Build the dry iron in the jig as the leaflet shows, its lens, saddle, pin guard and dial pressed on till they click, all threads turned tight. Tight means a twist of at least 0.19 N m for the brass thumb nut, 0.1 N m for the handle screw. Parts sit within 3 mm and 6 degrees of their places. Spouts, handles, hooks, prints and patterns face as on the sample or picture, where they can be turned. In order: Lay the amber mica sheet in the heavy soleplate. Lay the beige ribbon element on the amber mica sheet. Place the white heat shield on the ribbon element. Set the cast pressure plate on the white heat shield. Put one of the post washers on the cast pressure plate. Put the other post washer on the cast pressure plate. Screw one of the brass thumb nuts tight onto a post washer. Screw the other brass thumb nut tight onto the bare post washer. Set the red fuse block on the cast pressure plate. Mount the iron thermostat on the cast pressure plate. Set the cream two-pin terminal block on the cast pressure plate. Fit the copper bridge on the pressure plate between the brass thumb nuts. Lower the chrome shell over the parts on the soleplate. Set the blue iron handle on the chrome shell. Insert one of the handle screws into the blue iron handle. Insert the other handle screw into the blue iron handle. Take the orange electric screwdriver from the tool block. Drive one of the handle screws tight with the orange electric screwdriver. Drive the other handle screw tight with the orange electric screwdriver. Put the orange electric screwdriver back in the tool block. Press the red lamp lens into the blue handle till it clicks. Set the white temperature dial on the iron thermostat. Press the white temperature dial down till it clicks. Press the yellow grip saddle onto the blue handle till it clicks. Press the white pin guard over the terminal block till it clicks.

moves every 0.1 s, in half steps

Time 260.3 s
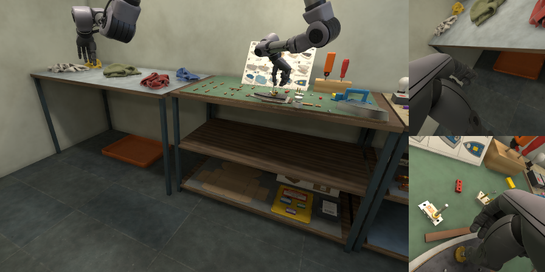C526 R602570561491597480592516537021t515530624i522567625m505565625r489540566l473537559e611505484 L364541542500600500547500412096t515512623i526395624m505394625r484394622l460398603e429501461

R527506529463444527500i500499500
R525504530466442530500
R523506528470440533500t500499500
R523506528473440534500
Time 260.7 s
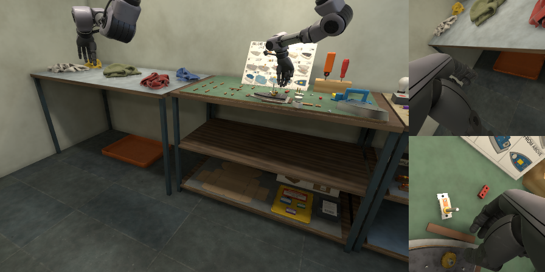C526 R607571565485586452563546563024t515527624i522566625m505566625r489540567l473537559e628495498 L364541542500600500547500412096t515512623i526395624m505394625r484394622l460398603e429501461

R521506527477440537500
R521506527482440539500
R522506525486438540500
R524506526494438542500
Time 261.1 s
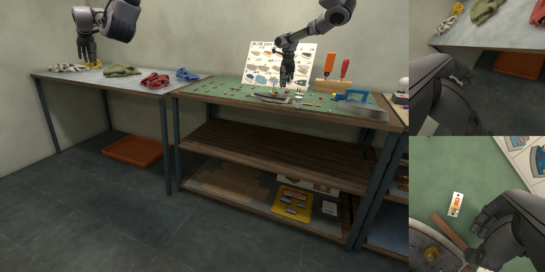C526 R612572570488576436516565574024t515527624i522566625m505566625r489540567l473537559e636486510 L364541542500600500547500412096t515512623i526395624m505394625r484394622l460398603e429501461

R521504527502440544500
R526504526510442543500
R528504525521442542500
R531504524533446537500
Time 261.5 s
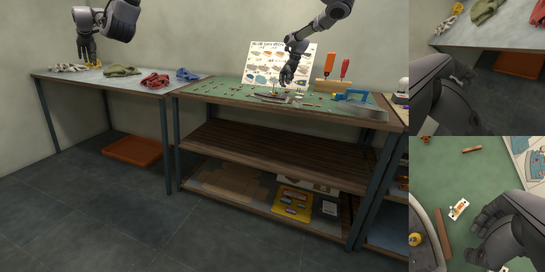C526 R617573576492579439465555576024t515527624i522566625m505566625r489540567l473537559e639480518 L364541542500600500547500412096t515512623i526395624m505394625r484394622l460398603e429501461

R533504524542450533500
R534502527549454525500
R532502526554462516500
R531504524555470506500
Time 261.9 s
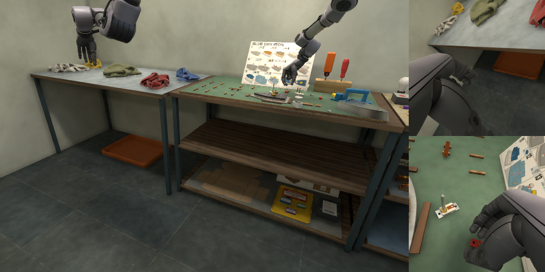C526 R624574582493593464437524574024t515527624i522566625m505566625r489540567l473537559e643473519 L364541542500600500547500412096t515512623i526395624m505394625r484394622l460398603e429501461

R530506519551476498500
R524506517541484495500
R522504517533488495500
R515502513520492495500
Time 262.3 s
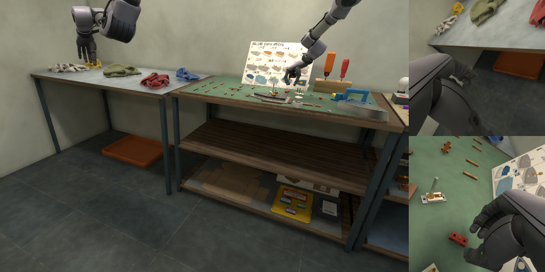C526 R630575587499600496428502569024t515527624i522566625m505566625r489540567l473537559e646469518 L364541542500600500547500412096t515512623i526395624m505394625r484394622l460398603e429501461

R508502509511496497500
R503502503506498500500
hold
hold
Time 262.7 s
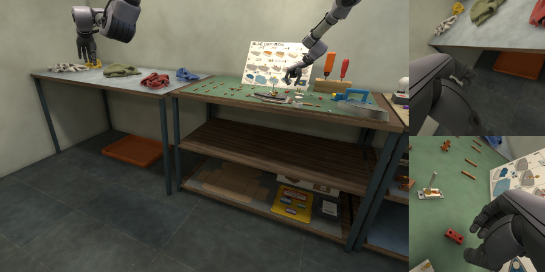C526 R631576588500600500427500568024t515527624i522566625m505566625r489540567l473537559e646469518 L364541542500600500547500412096t515512623i526395624m505394625r484394622l460398603e429501461

hold
R487508496
R476518491501500498500
R468528487
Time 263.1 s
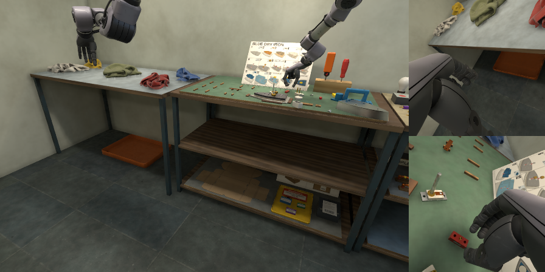C526 R628577587500600500427500568024t515527624i522566625m505566625r489540567l473537559e645471517 L364541542500600500547500412096t515512623i526395624m505394625r484394622l460398603e429501461

R472532488
R483530495
R494526498
R500520500
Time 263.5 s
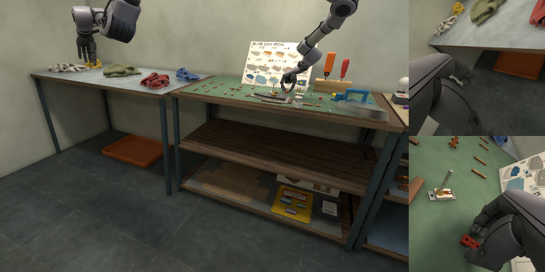C526 R625584586500600500427500568024t515527624i522566625m505566625r489540567l473537559e641478514 L364541542500600500547500412096t515512623i526395624m505394625r484394622l460398603e429501461

R500516500
R500508500500498500500
hold
hold
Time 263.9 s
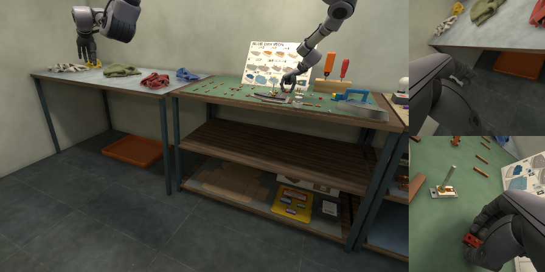C526 R625586586500600500426500567024t515527624i522566625m505566625r489540567l473537559e640480514 L364541542500600500547500412096t515512623i526395624m505394625r484394622l460398603e429501461

Rt500502500i500498500m500498500
Rt500505500i499495500m500495500
Ri499494500m500495500
Rt500504500i499494500m500495500
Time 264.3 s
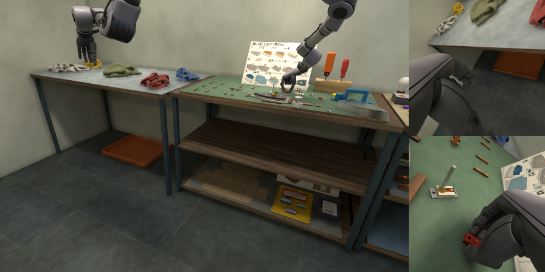C526 R625586586500600500426500567015t515531624i522562626m505562625r489540567l473537559e640480514 L364541542500600500547500412096t515512623i526395624m505394625r484394622l460398603e429501461

Rt500504500i499494500m500495500
Rt500504500i499494500m500495500
Rt500499500i499493499m500494500
Rt500505498i500496498m500498498r500500499
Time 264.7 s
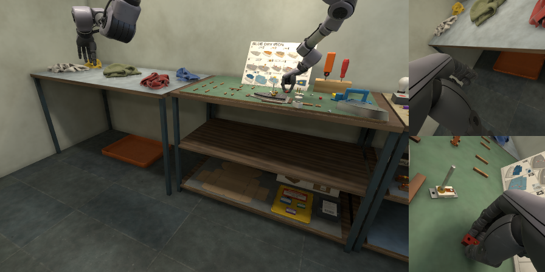C526 R625585586500600500426500567011t515531625i521557626m505557626r489540567l473537559e640480514 L364541542500600500547500412096t515512623i526395624m505394625r484394622l460398603e429501461

Rt501512496i500495497m500497497r500500497l500500498
Rt502518494i500495497m500497497
R500498500t502516495m500495498r500500497l500500497
R500490500t501514496i499493498r500500497
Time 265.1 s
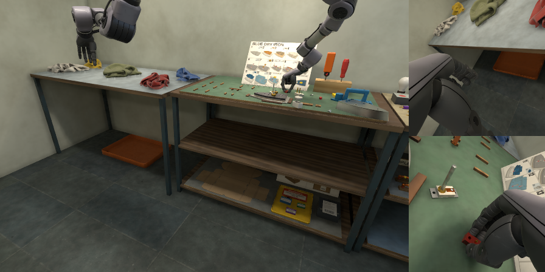C526 R625585586500600500426500567009t515534624i521559625m505558625r489540563l473537557e640480514 L364541542500600500547500412096t515512623i526395624m505394625r484394622l460398603e429501461

R500480500t501513496m500494497r500500497l500500498
R500470500i499492497r500500497l500500498
R502466501
R500474500r500501497l500501498
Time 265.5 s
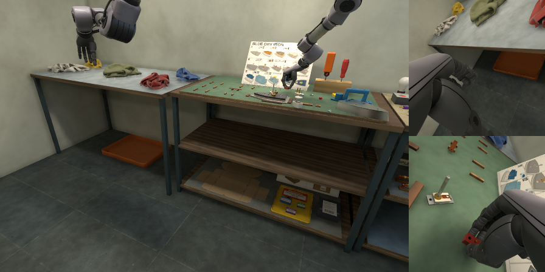C526 R625579586501600500426500567009t515534624i521558625m505558625r489540560l473537554e644474514 L364541542500600500547500412096t515512623i526395624m505394625r484394622l460398603e429501461

R500484500
R498492499r500501497l500501498
R500496500
hold
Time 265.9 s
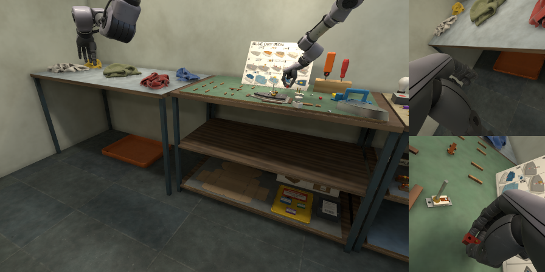C526 R625578586500600500426500567009t515534624i521558625m505558625r488541557l473539552e645471515 L364541542500600500547500412096t515512623i526395624m505394625r484394622l460398603e429501461

Rt502513496r500502499l500501499
hold
hold
B497499503
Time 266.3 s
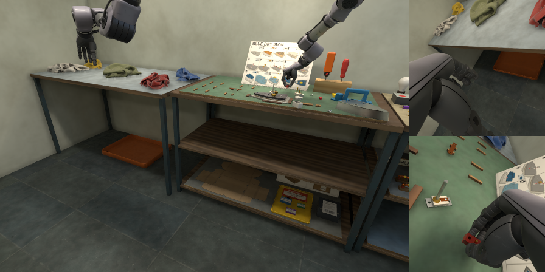C526 R625578586500600500426500567009t515534624i521558625m505558625r488543556l472539552e646471515 L364541542500600500547500412096t515512623i526395624m505394625r484394622l460398603e429501461

B490496511
B478492523
B467487535
B457482546
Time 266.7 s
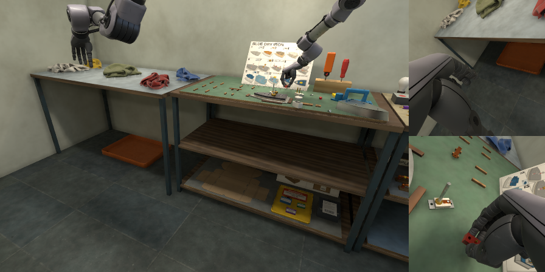C526 R623578586500600500422500563009t515534624i521558625m505558625r488543556l472539552e648471516 L366541527500600500552500415096t515512623i526395624m505394625r484394622l460398603e436501450

B450478554
B444476561
B440474565
B439474567
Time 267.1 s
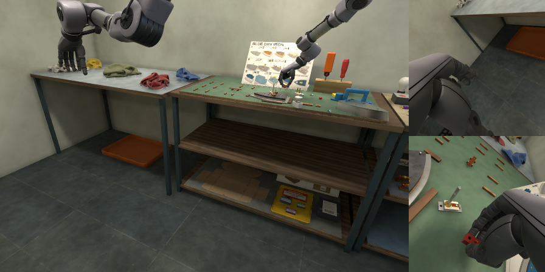C526 R620578585500600500411500546009t515534624i521558625m505558625r488543556l472539552e657471521 L379541477500600500568500427096t515512623i526395624m505394625r484394622l460398603e459501420

B438473568
B441475564
B446477558
B452479552
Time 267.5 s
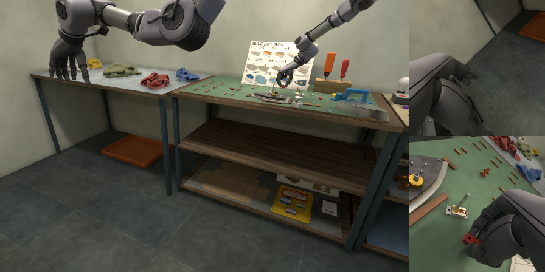C526 R617578584500600500404500529009t515534624i521558625m505558625r488543556l472539552e665471528 L400541434500600500580500440096t515512623i526395624m505394625r484394622l460398603e490501391

B461483543
B472488532
B483493520
B493498507
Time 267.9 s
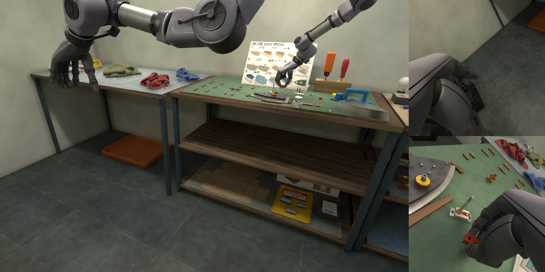C526 R616578584500600500402500521009t515534624i521558625m505558625r488543556l472539552e669471533 L412541416500600500585500447096t515512623i526395624m505394625r484394622l460398603e508501379

hold
hold
hold
hold
hold
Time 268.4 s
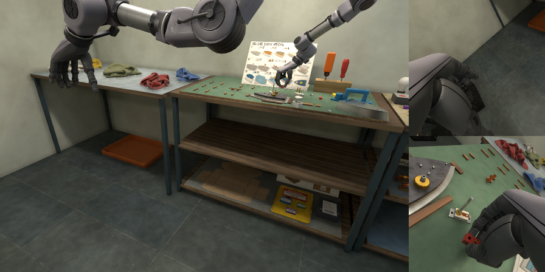C526 R616578584500600500402500522009t515534624i521558625m505558625r488543556l472539552e669471533 L412541417500600500585500447096t515512623i526395624m505394625r484394622l460398603e508501379

hold
R493484494500502500500
R486468485500504500500
R480460477500506500500
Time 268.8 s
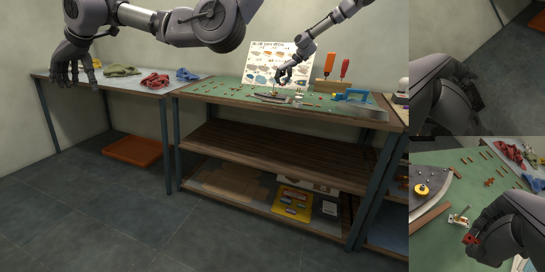C526 R614573582501600500403500523009t515534624i521558625m505558625r488543556l472539552e671467534 L412541417500600500585500447096t515512623i526395624m505394625r484394622l460398603e509501379

R475462472500508500500
R474462469500510500500
R466468465500510500500
R459478457499510502500
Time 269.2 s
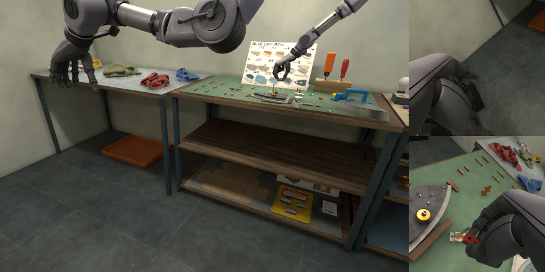C526 R608566576501600500404501530009t515534624i521558625m505558625r488543556l472539552e675460534 L412541417500600500585500447096t515512623i526395624m505394625r484394622l460398603e509501379

R452488450499512502500
R453496449499512502500
R451510448500512500500
R449522447502514501500
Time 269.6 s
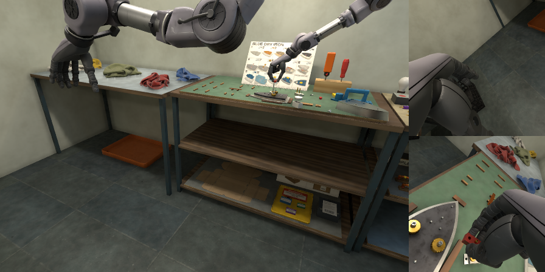C526 R597566565501600500408501538009t515534624i521558625m505558625r488543556l472539552e678471522 L412541417500600500585500447096t515512623i526395624m505394625r484394622l460398603e509501379

R455530455501510502500
R470528468499506502500
R482520482500504500500
R491512489
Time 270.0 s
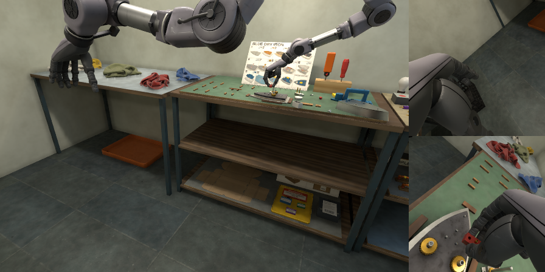C526 R591571559500600500409500542009t515534624i521558625m505558625r488543556l472539552e674486509 L412541417500600500585500447096t515512623i526395624m505394625r484394622l460398603e509501379

R495506496
R498502499
hold
hold
R496510486
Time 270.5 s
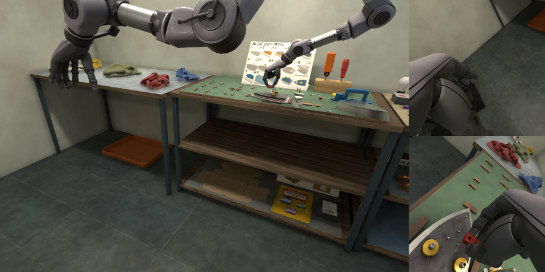C526 R591572558500600500409500542009t515534624i521558625m505558625r488543556l472539552e673487507 L412541417500600500585500447096t515512623i526395624m505394625r484394622l460398603e509501379

R491520474498500499500
R488524471
R492520479
R495516488
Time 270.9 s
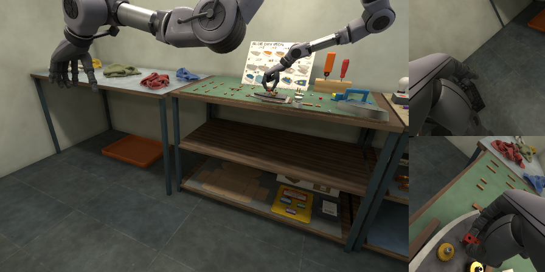C526 R589576553500600499409500542009t515534624i521558625m505558625r488543556l472539552e670492501 L412541417500600500585500447096t515512623i526395624m505394625r484394622l460398603e509501379

R499512496
R500510500
R499506502
R500506500
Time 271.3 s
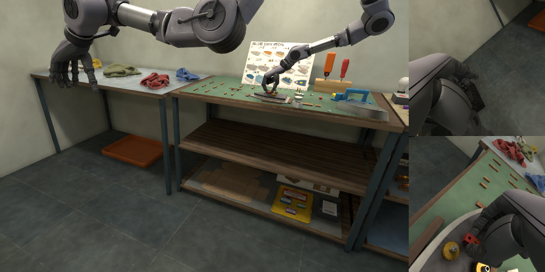C526 R589578553500600499409500542009t515534624i521558625m505558625r488543556l472539552e669494500 L412541417500600500585500447096t515512623i526395624m505394625r484394622l460398603e509501379

R500506500
hold
Ri499493498m500495499l500501499
hold
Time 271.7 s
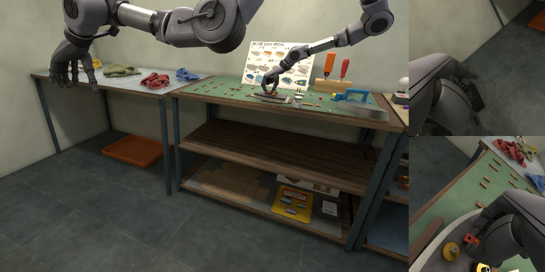C526 R588579553500600499409500542009t516534624i521558625m505558624r488543556l472540551e668494499 L412541417500600500585500447096t515512623i526395624m505394625r484394622l460398603e509501379

hold
R502504499
R502506499t501510497i500494498m500496498
Rt500503499i500498499m500498499
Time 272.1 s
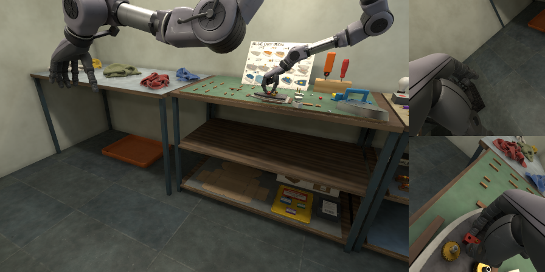C526 R588579553500600500409500542009t515534624i521559626m505559625r488543556l472540551e668495499 L412541417500600500585500447096t515512623i526395624m505394625r484394622l460398603e509501379

Rt500499500i500501500m500500499
hold
Rt500499500i500501500m500501500
Rt501499500i500501500
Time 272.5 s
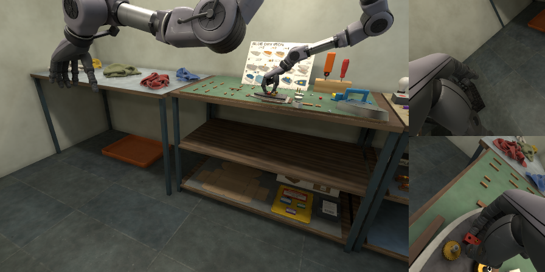C526 R588580553500600499409500542013t515533624i522561626m505560625r488543556l472540551e668495499 L412541417500600500585500447096t515512623i526395624m505394625r484394622l460398603e509501379

Rt501497500i500502500m500502500
Ri500502500m500502500
Rt500499500
Rt500501500
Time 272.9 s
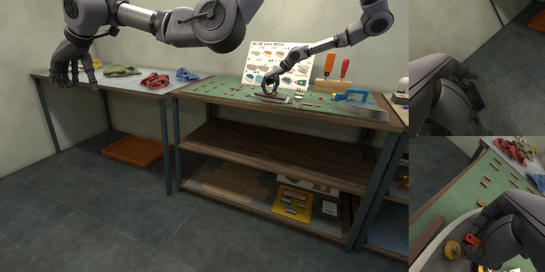C526 R589580553500600499409501542017t516530624i522563626m505563625r488543556l472540551e668495499 L412541417500600500585500447096t515512623i526395624m505394625r484394622l460398603e509501379

R500498500t499501500i500501500m500501500r500498504l500499503
R500486500t499500500r500497506l501497505
R500472500r500497507l501498506
R499462502r500499506l500499505
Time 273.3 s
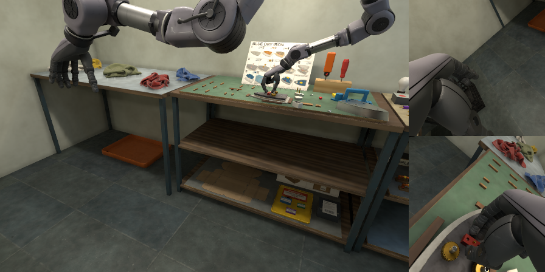C526 R589578553500600499409500542017t515531624i522564626m505563625r489541560l473538554e670493500 L412541417500600500585500447096t515512623i526395624m505394625r484394622l460398603e509501379

R498458501r500500504l500500504
R500468500
R500482500r500500501
R500492500r500500501
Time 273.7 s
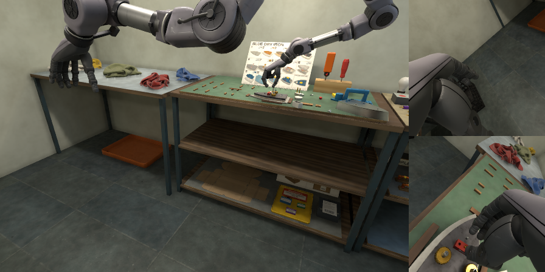C526 R589570553500600499409501543018t515531624i522564626m505563625r489540565l473538559e673489504 L412541417500600500585500447096t515512623i526395624m505394625r484394622l460398603e509501379

R500496500
R500498500
hold
hold
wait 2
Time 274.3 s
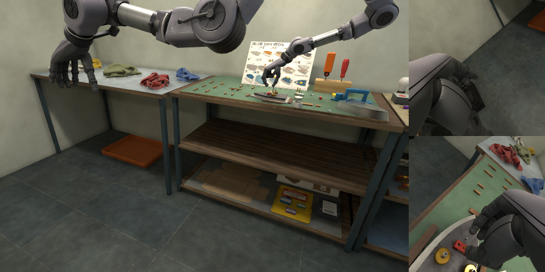C526 R589570553500600499409500542018t515531624i522564626m505563625r489540566l473538559e673488504 L412541417500600500585500447096t515512623i526395624m505394625r484394622l460398603e509501379

R498500499
hold
hold
hold
R506492516501496498500t500496501i500503500m500504500
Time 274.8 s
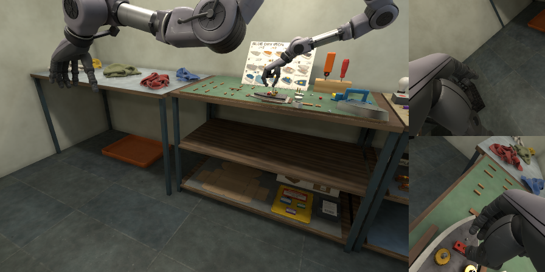C526 R588570553500600499409500542018t515531624i522564626m505563625r489540566l473538559e673488504 L412541417500600500585500447096t515512623i526395624m505394625r484394622l460398603e509501379

R513486533500488500500t500493501i501506500m500506500
R524484555500478500500t500494500
R530486563500470500500
R530490567500466500500
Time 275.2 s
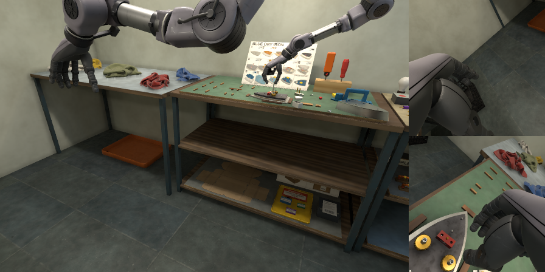C526 R593567562501600500404501529029t515525624i522569626m505569625r489540566l473538559e675477520 L412541417500600500585500447096t515512623i526395624m505394625r484394622l460398603e509501379

R530494569500466500500
R530498569500466500500
R529500565500468500500
R527506564499468502500
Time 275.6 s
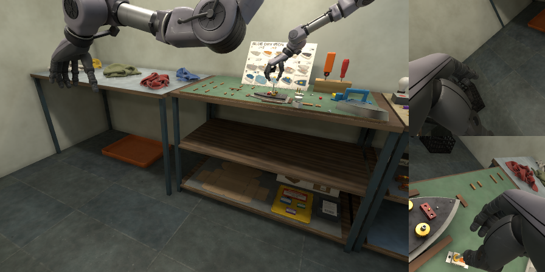C526 R599566577501600500400501505030t515524624i522570626m505569625r489540566l473538559e670466536 L412541417500600500585500447096t515512623i526395624m505394625r484394622l460398603e509501379

R524514559499472502500
R514528537499480502500
R506536514
R501534502498496499500
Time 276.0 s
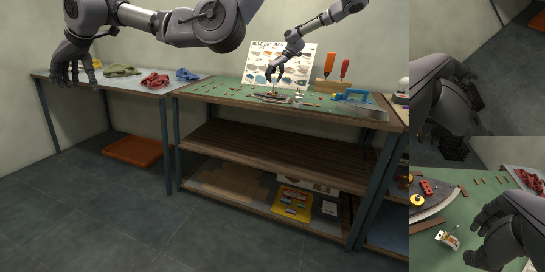C526 R603571586499600500400499491030t515524624i522570626m505569625r489540566l473538559e662475537 L412541417500600500585500447096t515512623i526395624m505394625r484394622l460398603e509501379

R500522500
R500510500501500498500
hold
R502502501
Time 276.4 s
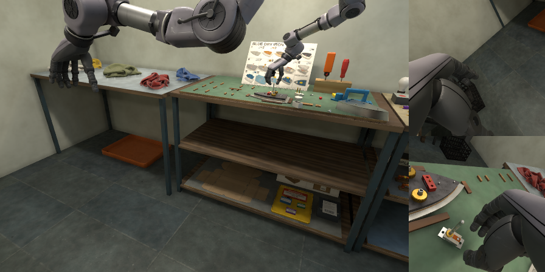C526 R603574585500600500401500490030t515524624i522570626m505569625r489540566l473538559e660478535 L412541417500600500585500447096t515512623i526395624m505394625r484394622l460398603e509501379

hold
hold
hold
R495512488
R490524476
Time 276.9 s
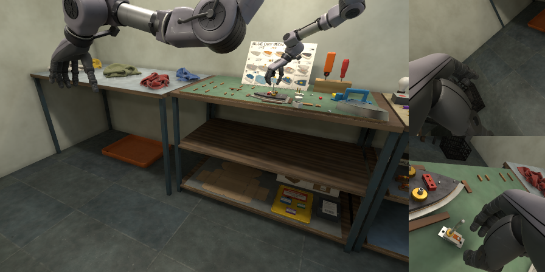C526 R603574586500600500401500490030t515524624i522570626m505569625r489540566l473538559e660479535 L412541417500600500585500447096t515512623i526395624m505394625r484394622l460398603e509501379

R490534470
R491536474
R494532484
R498528493
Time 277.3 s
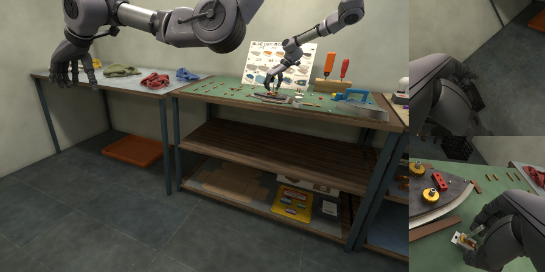C526 R601582580500600500400500490030t515524624i522570626m505569625r489540566l473538559e658485530 L412541417500600500585500447096t515512623i526395624m505394625r484394622l460398603e509501379

R500522500
R500516500
hold
hold
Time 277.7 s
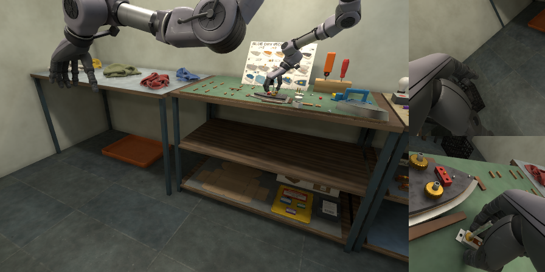C526 R601586580500600500401500490030t515524624i522570626m505569625r489540566l473538559e655488529 L412541417500600500585500447096t515512623i526395624m505394625r484394622l460398603e509501379

R500500500
Rt500504500i500495500m500496500
Rt500505500i499494500m500495500
Rt500505500i499493500m500495500
Rt500504500i499493499m500495500
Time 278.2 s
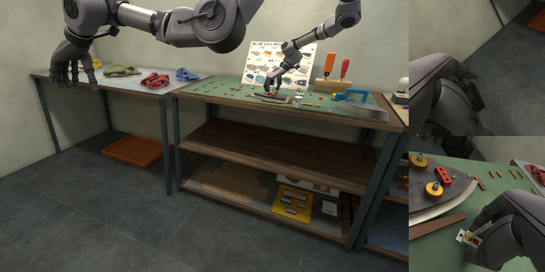C526 R601586580500600500401500490021t515529624i522564626m505565625r489540566l473538559e655488529 L412541417500600500585500447096t515512623i526395624m505394625r484394622l460398603e509501379

Rt500504500i499493499m500495500
Rt500499500i500498500m500495500
Rt500501500i500499500m500499500
Rt501508498i500496499m500498499r500500499l500500499
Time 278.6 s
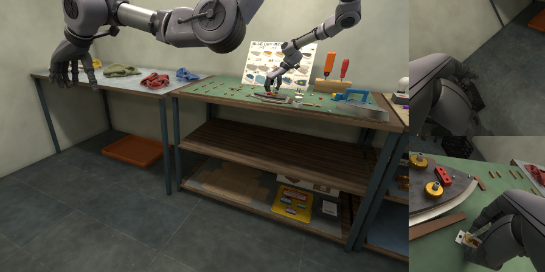C526 R601586580500600500400500490018t515528625i522561626m505561626r489540566l473538559e655488529 L412541417500600500585500447096t515512623i526395624m505394625r484394622l460398603e509501379

Rt502516495i499493497m500495497r500500497l500500497
Rt502518494i499491497m500493496
R500496500r500500497
R500486500i499490497m500492497r500500497l500500498
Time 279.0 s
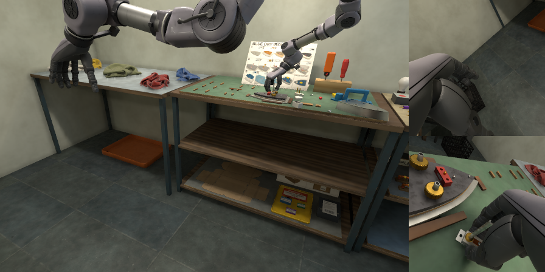C526 R601585580500600500400500490015t515531624i522561626m505561625r489540563l473538556e656488529 L412541417500600500585500447096t515512623i526395624m505394625r484394622l460398603e509501379

R500474500l500500498
R499466502r500500497l500500498
R499468502r500501497l500501498
R500478500
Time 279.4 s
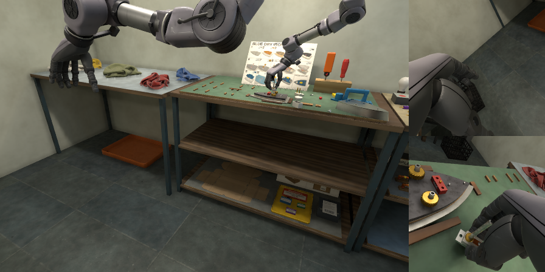C526 R601579580500600500401500490015t515531624i522561626m505561625r489540559l473538554e660483531 L412541417500600500585500447096t515512623i526395624m505394625r484394622l460398603e509501379

R501488498r500501497l500501498
R500494500
hold
Rr500501499l500501499
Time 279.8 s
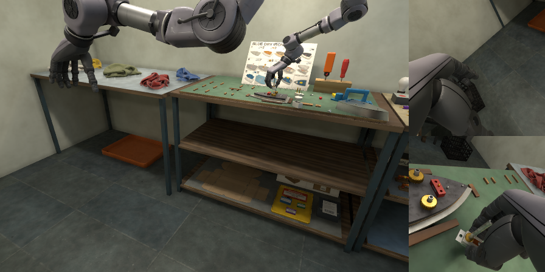C526 R601578580500600500400500490015t515531624i522561626m505561625r488542556l472540552e661481532 L412541417500600500585500447096t515512623i526395624m505394625r484394622l460398603e509501379

hold
R500498500
hold
R500500500
R497500497497502497500
